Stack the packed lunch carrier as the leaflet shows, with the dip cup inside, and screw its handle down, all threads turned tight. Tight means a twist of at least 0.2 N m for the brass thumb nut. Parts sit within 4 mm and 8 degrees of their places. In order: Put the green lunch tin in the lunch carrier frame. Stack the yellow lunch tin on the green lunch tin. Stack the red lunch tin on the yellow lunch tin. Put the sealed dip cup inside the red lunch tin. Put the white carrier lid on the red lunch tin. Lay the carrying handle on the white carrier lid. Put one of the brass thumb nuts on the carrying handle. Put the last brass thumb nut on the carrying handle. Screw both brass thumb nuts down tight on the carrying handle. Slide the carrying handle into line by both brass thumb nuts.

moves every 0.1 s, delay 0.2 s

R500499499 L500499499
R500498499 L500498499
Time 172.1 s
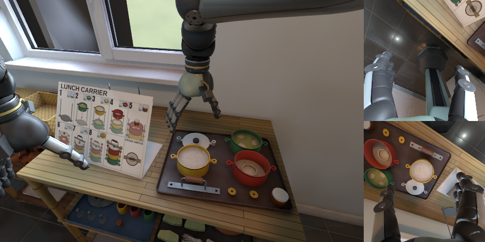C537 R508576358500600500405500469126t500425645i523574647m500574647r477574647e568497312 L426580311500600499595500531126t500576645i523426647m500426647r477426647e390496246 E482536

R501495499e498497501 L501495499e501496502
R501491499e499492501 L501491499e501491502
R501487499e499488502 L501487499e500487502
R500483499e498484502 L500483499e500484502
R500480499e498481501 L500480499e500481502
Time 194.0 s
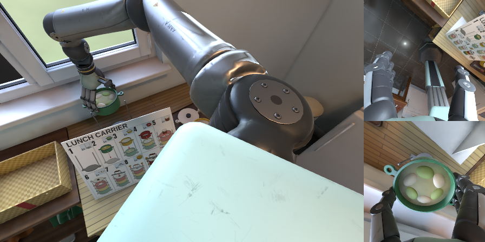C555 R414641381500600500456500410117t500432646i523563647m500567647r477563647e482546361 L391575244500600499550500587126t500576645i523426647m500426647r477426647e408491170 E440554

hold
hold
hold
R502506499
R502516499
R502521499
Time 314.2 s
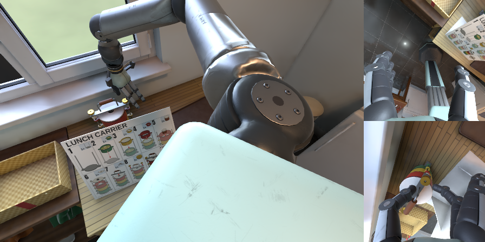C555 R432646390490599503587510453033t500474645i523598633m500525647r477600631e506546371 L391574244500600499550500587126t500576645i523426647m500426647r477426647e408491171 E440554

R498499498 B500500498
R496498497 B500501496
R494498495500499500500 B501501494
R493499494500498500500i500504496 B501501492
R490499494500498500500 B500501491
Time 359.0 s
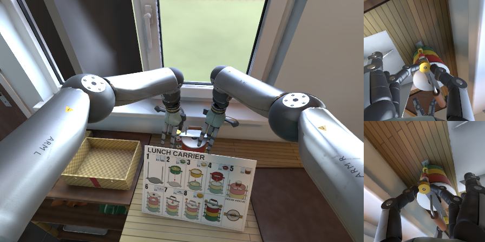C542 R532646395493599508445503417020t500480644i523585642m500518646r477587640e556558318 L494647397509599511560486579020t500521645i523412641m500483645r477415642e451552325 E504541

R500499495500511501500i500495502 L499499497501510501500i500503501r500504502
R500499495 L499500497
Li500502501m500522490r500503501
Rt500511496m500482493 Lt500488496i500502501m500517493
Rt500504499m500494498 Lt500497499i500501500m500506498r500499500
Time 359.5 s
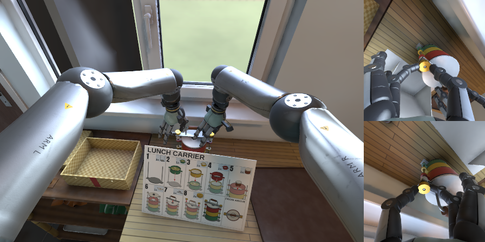C542 R532646395493599509419500442020t500480644i523578645m500518646r477580645e557559318 L494646397510599511584486552019t500519644i523418643m500483646r477420644e451549325 E504541

R500499496500495500500t500499500i500501500m500501500r500501500 L500503498499496500500t500506502i500499500m500498500r500498499
R500499496501478498500 L500503498498478498500t500507502
R500499496502460496500m500501500 L501503498496459496500m500498500
R500499497503451496500t500500499m500501500 L500503498495451495500t500507502m500498500
R499500498503449496500t500498500m500503500r500499500 L500503499494449494500t500510502m500496500
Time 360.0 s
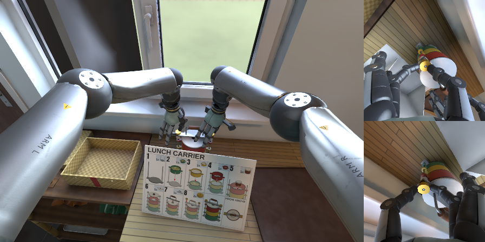C542 R532646395494599509434502425024t500477644i523579645m500519647r477581645e557558318 L493646397510599511571485569015t500515642i523417643m500482646r477420644e451550325 E504541

R500500498503449496500 L498503499494449494500t500512503
R500499498503449495500t500499500 L498503498494448494500t500512503
R501498498503450495500e496495501 L499501497495448495500t500508502m500499500
R500498497503449496500i500511494m500502500r500511494e496501501 L500499496495449495500t500501500i500493495m500499500r500492496
R501498497504449496500i500515491r500516490e498504499 L500499496495449494500t500498500i500487491m500498501r500485491
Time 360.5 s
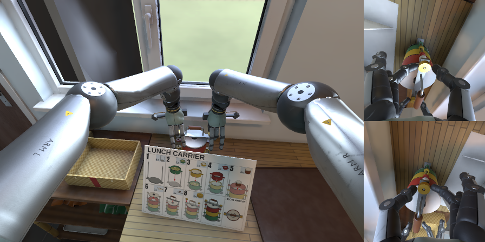C542 R532646394494600508524509403029t500475644i523579645m500522647r477579645e558553317 L494647397510599511483491598031t500527645i523417643m500478646r477419644e452557325 E504541

R501499497503454496500i500518488r500517489 L499498497495454495500i500486490r500484490
R501500498502471497500i500513491r500512492e495504501 L499499497497472497500i500488491r500487491
Ri500509493r500509493 Li500492494r500491493
R501499498500499500500i500506496 L498499497500499500500i500495496
Rr500503497 Li500497498
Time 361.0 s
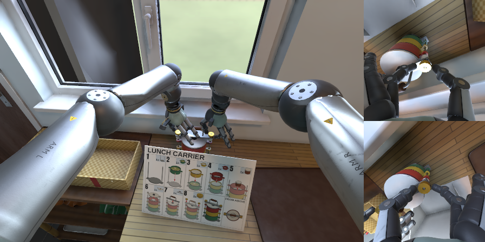C542 R532646395494599509584510446031t500475644i523598633m500524647r477599633e559551318 L494647398509599511421501561032t500526645i523402633m500476647r477402633e455561325 E504541

R500499497
Ri500501499 Li500499499r500499499
Rr500503497
hold
hold
Lr500498498
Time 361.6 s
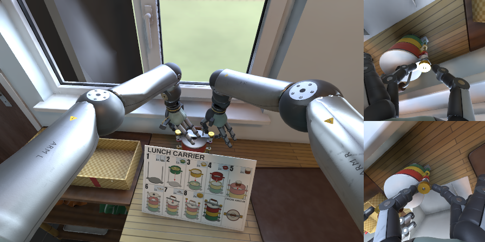C542 R532646395494599509584510446031t500475644i523602629m500524647r477600632e559552318 L494647398509599511421501562032t500526645i523398629m500476647r477399631e455561325 E504541

Rt500502501m500496500r500503497 L499499496500499500500t500497500m500504500
R501499497500499500500t500504501m500495500 L499500495500498500500t500495500m500506500
Rm500495500 Lr500498498
Rt500505500m500495500r500503497 Lt500495500m500506500
Rt500502500m500499500 L500499496t500499500m500502499
R501499497500501500500t500507497i500498502m500490496r500502498 Lt500494498i500502502m500511496r500500499
R501500497500513501500t500513495i500494505m500481492r500499501 L500499496501512501500t500488495i500506505m500520491r500503502
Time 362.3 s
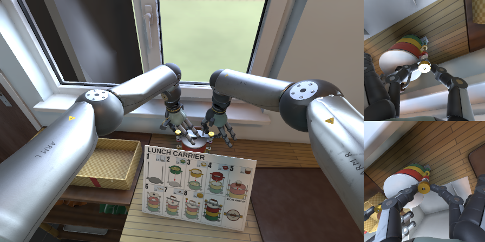C542 R533646394494599509584510447024t500477646i523602629m500519647r477599632e559551318 L494647397509599511420501560023t500522645i523398629m500481647r477399631e454561325 E504541

R500500497498533503500t500517493m500475489r500496503 L499499496503533503500t500484493m500524489r500505504
R501499497497546504500i500494505m500477490r500494504 L499499496505546505500t500484494i500506505r500505504
R500499497497550504500i500494505m500477490r500494505 L499499496506550506500i500506505r500504503
R501499497497550504500i500493505r500493504 L499498496505550506500i500507505m500522491r500503502e502488500
R501499496497550504500i500493505r500493504 L499498496505550506500i500507505e502489500
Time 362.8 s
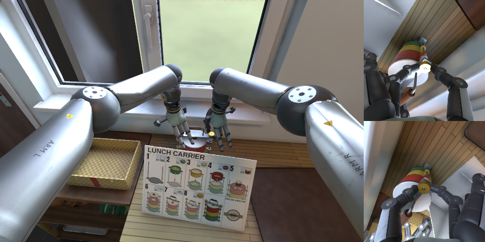C542 R532646394494599508546510412021t500479645i523596634m500518646r477594636e559554318 L494647397509599511460494592020t500522645i523404635m500484646r477408638e453559325 E504541

R501499496497551504500i500493504r500493504e490509500 L500498497505551506500e504491500
R501499496497551505500i500493504r500493504e494504500 L500498497505551505500i500505503m500521492r500499499
R501498496498550505500i500494503r500493504e495505500 L500498497506550505500
R501499496497549504500i500494503r500494503e493503500 L500498498506550505500e505497500
R501499495498539503500i500494503e495503500 L500499497504539504500t500482493i500503502r500497498
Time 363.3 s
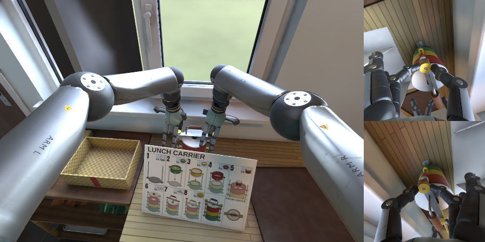C542 R532646395493599508454504411021t500479645i523586641m500518646r477584642e557558318 L494647397510599510552486584020t500522645i523413641m500484646r477414642e452552325 E504541

R501499495499519501500e494503500 L500499497502518502500
Ri500496502r500498501
hold
L500500497i500499499
Rt500508498i500500499m500488496 Lt500491497i500499500m500511496r500498499
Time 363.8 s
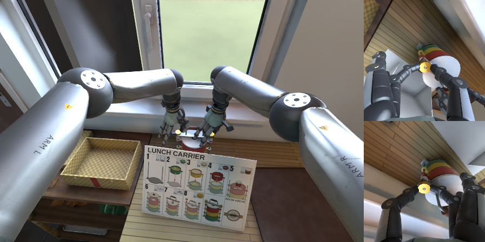C542 R532646395494599508419500441020t500480644i523579645m500518646r477579645e557559318 L494647397510599510584486552020t500522645i523416643m500484646r477414642e451549324 E504541

Rt500501500i500501499m500499500r500501499 Lt500501500m500501500r500500501
R501499495501487499500t500499500m500501500 L500500497499488499500m500499500
R500499495502467497500 L500500497497468496500t500501500
R500499495502454496500t500499499i500501500m500500499r500501500 L500500497496454495500i500501500r500498499
R500499497503450496500m500501500 L499500498495449494500t500501500i500500499m500499500r500495497
R500499497503450496500t500497500m500503500 L499499498495450494500t500504500i500498499m500496500r500494496
R500499497503449496500 L499499498495450494500m500495500
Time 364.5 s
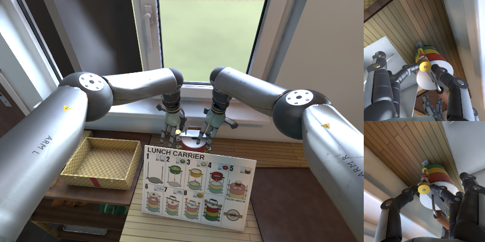C542 R532646394494599508450504413025t500477645i523579644m500520646r477579644e557556318 L494647397510599511556485582025t500524645i523416643m500482647r477419645e450552325 E504541

R500498497503449496500t500498500e497496501 L499499497495450495500m500497500
R501498497504450496500t500499500i500504498r500504498e498501499 L499500497494450495500t500501500i500493495m500498500r500494496
R501499498504450496500i500509495m500501500r500509495e497504499 L500499497495450494500t500499500i500491493m500499500r500489493
R501500498503450495500i500514492m500501500r500514492e493505501 L500499497495450495500t500498500i500492494r500483488
R500500497502461496500i500513491m500501500r500513491 L499500497496461496500i500487490m500499500r500487490
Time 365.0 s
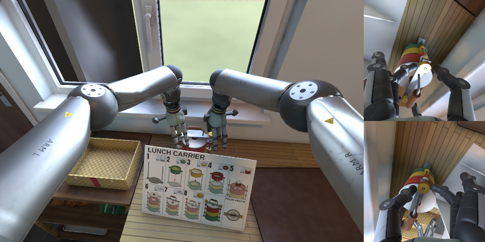C542 R532646394494599508534510406030t500475644i523580644m500522646r477579645e560552318 L494647397509599511473492596032t500527645i523413641m500477647r477417644e453558325 E504541

R500498498501482498500i500512492r500512491 L500498498499482498500i500488490r500493495
Ri500509493r500510493 L499500496500496499500r500494495
Ri500507495 L499499496500500500500i500496496r500494495
Rr500504497 Li500496496
Ri500504496r500502498 Lr500498498
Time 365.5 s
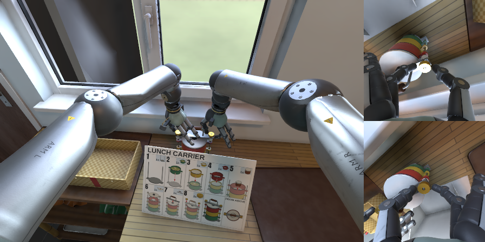C542 R532646394494599508583509445031t500475644i523599632m500523647r477598633e559551318 L494647397509599511421501561032t500526645i523401633m500476647r477401633e453561325 E504541

Ri500503497 Li500496496
Ri500503497r500501499
Ri500502498
hold
Rt500501500m500498500 Lt500498500i500495496m500502500
R500499497500499500500t500504500i500503497m500495500 L500499496500499500500t500495500m500506500
L500499496500498500500t500495500
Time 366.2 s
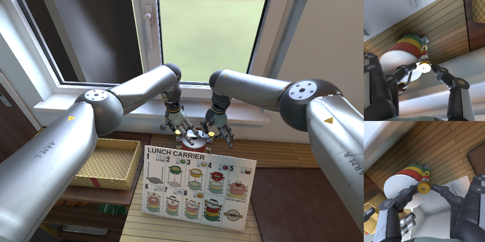C542 R533646394494599508583509445031t500475644i523600632m500523647r477603629e559551318 L494647397509599511421501561032t500526645i523402633m500476647r477397629e454561325 E504541

Rt500504500m500495500 Lt500495500m500506500
Rt500499500m500495500 Lt500500499m500506500
Rt500502500m500496499 Lt500496499m500505498
R501499498500504501500t500508497i500501499m500488495r500496504 L500499496500504500500t500490496i500502501m500514494r500505504
R500499498499522502500t500514495i500498502m500480491r500494505 L499500496502522502500t500483494i500505504m500521490r500506505
R500499497498541503500t500516494i500495504m500477490r500494505 L499499496504541504500t500482494i500507506m500523490r500506505
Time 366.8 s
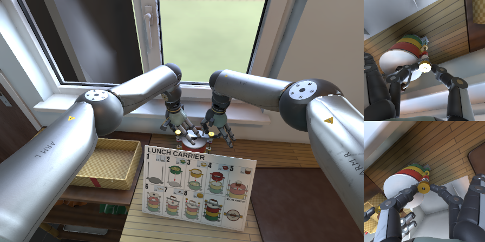C542 R533646394494599508583509446024t500477645i523599632m500518647r477603629e559551318 L494647397509599511420501560023t500523645i523398630m500482647r477397629e454561325 E504541

R500499497498549504500i500494504r500494505 L499498497505549505500i500506504m500522491r500506505e501491500
R500499497497550505500i500494504r500494505 L499498497506550506500t500483494i500504503m500521491r500506505
R500499497497550505500i500494504r500493505 L499498496506550506500i500503502r500507505
R500499497497551504500i500493504r500494504 L500499497505550506500i500505503r500507504
R501499496497551504500i500493504 L500498497505550506500i500503502r500505503
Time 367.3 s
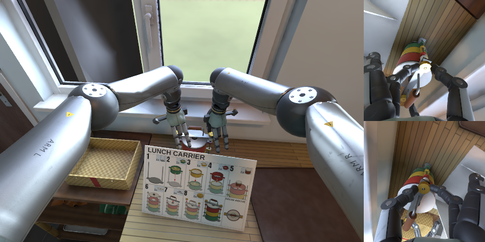C542 R532646394494599509537510408021t500479644i523593637m500517646r477596635e559556318 L494647397510599511469493595020t500522645i523408638m500484646r477405635e452557325 E504541

R501499496497550504500i500494503r500495503e493504500 L500498497505550505500i500504502r500506504
R501499496497550504500i500494503r500495503e495500500 L500498497505550505500i500504502r500507504
R501498496498546504500e495503500 L500498497505546505500
R501499496499529503500i500495502m500477490r500496502e495504500 L501499497504529503500t500482493i500504502r500502501
R501499495 Li500504502r500502501e503505500
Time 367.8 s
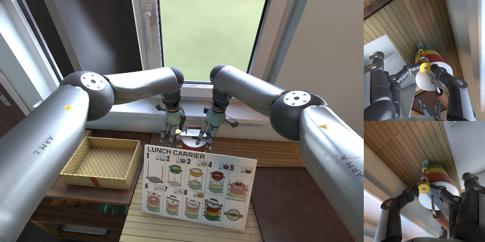C542 R532645395494600508437502422020t500479644i523583643m500517646r477587641e556557318 L494646397510599510567486573021t500522645i523414642m500484646r477415642e452550325 E504541

L501499497
Rr500497501 Li500503501
Rt500510497m500482493r500498501 Lt500487495m500516494
Rt500503499m500494498r500501500 Lt500495499i500499500m500506499r500499500
R500499495500496500500t500499500m500501500 L501499497500496499500t500501500i500498499m500500501
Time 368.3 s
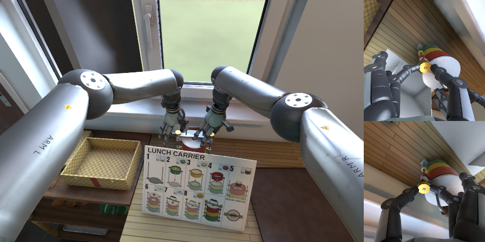C542 R532646395494599509420500441020t500480644i523578645m500518646r477582643e557559318 L494647397510599511584486553020t500522645i523419644m500484646r477419644e451550325 E504541

R500499496501479498500 L501499497498478497500m500499500
R500499496503461497500m500501500 L501499497496459495500
R500499496503452496500t500499500 L500499498495451494500t500501500m500500499
R501499496503450495500t500498500m500502500 L500500498495450494500t500503500m500498499
R500499497503449495500 L499500498495450495500t500504499
